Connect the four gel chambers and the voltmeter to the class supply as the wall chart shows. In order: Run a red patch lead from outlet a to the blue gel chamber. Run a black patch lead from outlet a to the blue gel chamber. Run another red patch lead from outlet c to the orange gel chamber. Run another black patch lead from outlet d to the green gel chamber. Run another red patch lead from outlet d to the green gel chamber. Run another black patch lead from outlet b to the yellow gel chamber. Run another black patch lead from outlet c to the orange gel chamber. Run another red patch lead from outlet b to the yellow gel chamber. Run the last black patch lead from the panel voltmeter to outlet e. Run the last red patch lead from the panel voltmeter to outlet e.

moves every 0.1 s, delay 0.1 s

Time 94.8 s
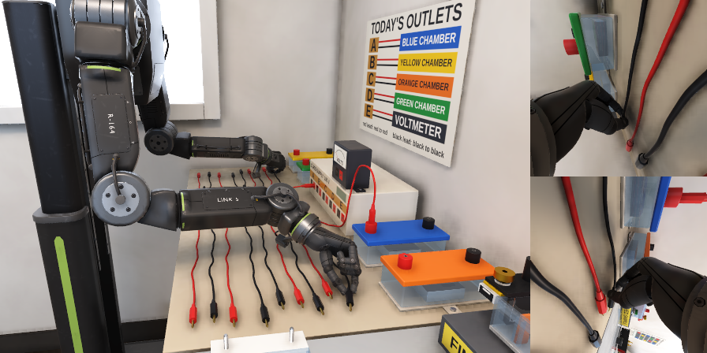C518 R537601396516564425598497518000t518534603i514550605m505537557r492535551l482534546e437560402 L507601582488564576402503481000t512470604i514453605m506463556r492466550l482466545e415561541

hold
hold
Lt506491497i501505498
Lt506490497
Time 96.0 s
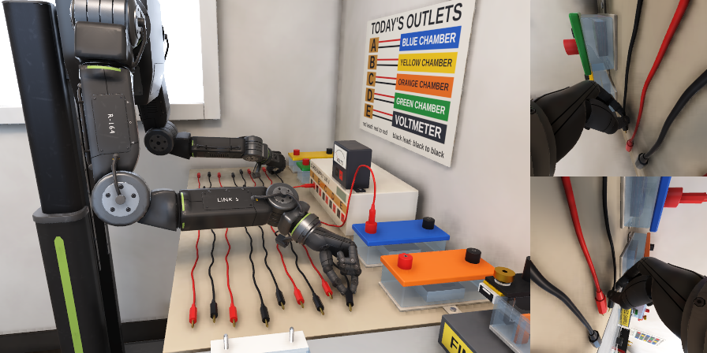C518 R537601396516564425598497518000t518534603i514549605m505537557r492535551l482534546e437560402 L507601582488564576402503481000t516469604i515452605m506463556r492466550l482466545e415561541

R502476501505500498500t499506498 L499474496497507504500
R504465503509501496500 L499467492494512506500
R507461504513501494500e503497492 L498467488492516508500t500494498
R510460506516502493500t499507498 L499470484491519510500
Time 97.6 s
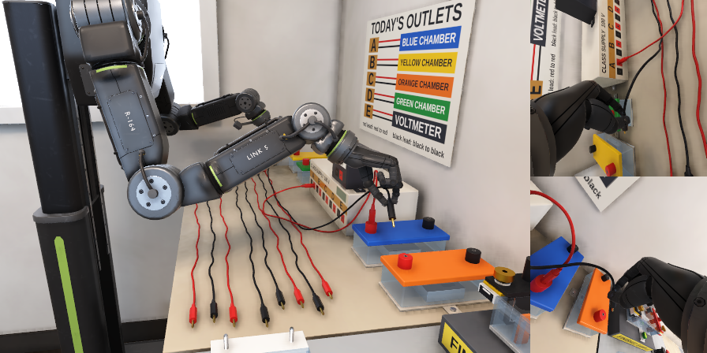C518 R557563410531593480595468499000t517534604i514549605m505537557r492535551l482534546e452558405 L509576556516590541422486560000t516469604i515452605m506463556r492466550l482466545e414549568

R524481518519500498500 L501497469489521495500
R525484519519501498500e526490506 L503499468491521492500
R525486519520501498500e525489501 L503503468493521489500
R526488519520501499500e525489503 L504506470495520487500
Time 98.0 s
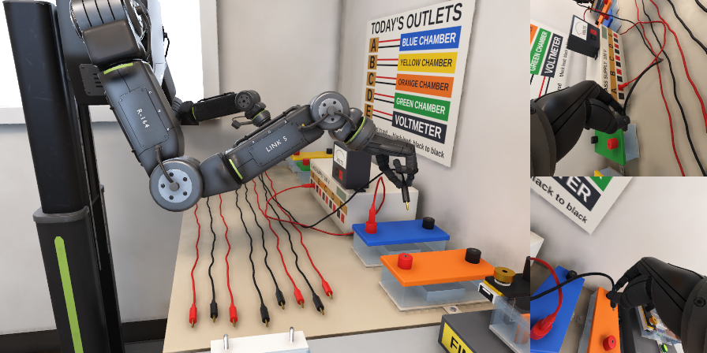C518 R566557417533594500594467491000t517534604i514549605m505537557r492535551l482534546e461555409 L510576545529592526438497579000t516469604i515452605m506463556r492465550l482466545e414545573

R526491519520501499500e524490508 L504510472497519485500
R526494520520501499500e522489507 L504513475500518483500
R525497521519502500500e520489504 L505516478503517482500
R524502520519502500500e519489505 L505517482505516481500
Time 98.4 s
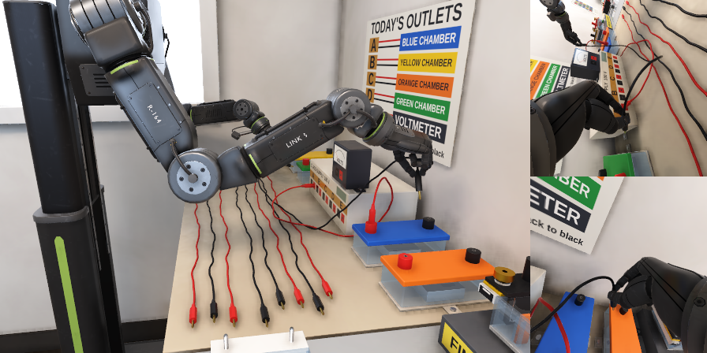C518 R575555425533592521594470483000t517534604i514549605m505537557r492535551l482534546e469552410 L513579536549586515457508590000t516469604i515452605m506463556r492465550l482466545e413546573

R524507518519502501500e517490504 L505519485507515481500
R523512517520502501500e515491502 L504520488509514482500
R521517514519503501500e512492503 L504521491510514482500
R516520510516503500500e509494504 L505521494511513483500
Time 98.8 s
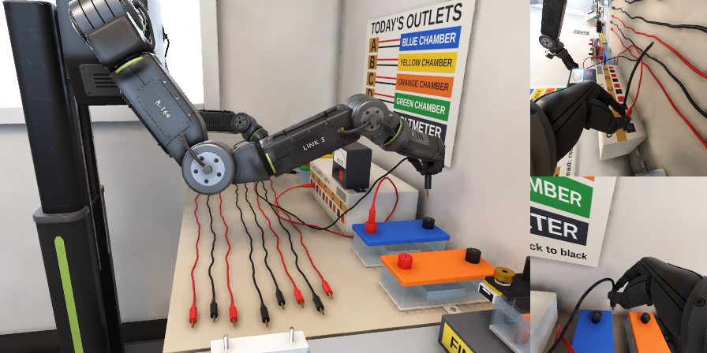C518 R583557432533586540594476475000t517534604i514549605m505537557r492535551l482534546e475548412 L515585531568573512475507597000t516469604i515452605m506463556r492465550l482466545e412546572

R512520507513502500500e506495501 L505521496511512485500
R507518504e504496497 L504519498508508489500
R504514502e503497494 L503517499
R502509500 L503511500
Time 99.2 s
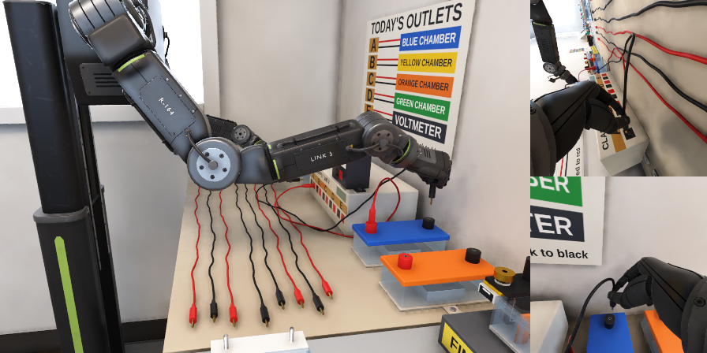C518 R587563435533580551593480470000t517534604i514549605m505537557r492535551l482534546e477546412 L518592529579560510488500599000t516469604i515452605m506463556r492465550l482466545e414545574

R500505500 L502507500
hold
R499501500
hold
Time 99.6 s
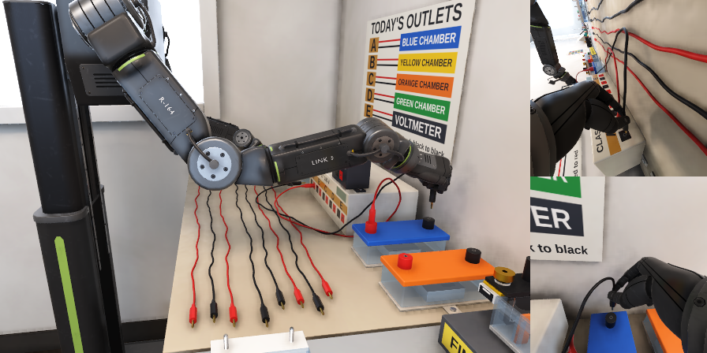C518 R588565435533579551593480470000t517534604i514549605m505537557r492535551l482534546e477546411 L518594530580559510488499599000t516469604i515452605m506463556r492465550l482466545e416545574

hold
hold
R498505498503500501500 L503500501500508499500e513491509
R497511497505500501500 L506499503500513499500
R497513497 L508499504500512498500e520489511
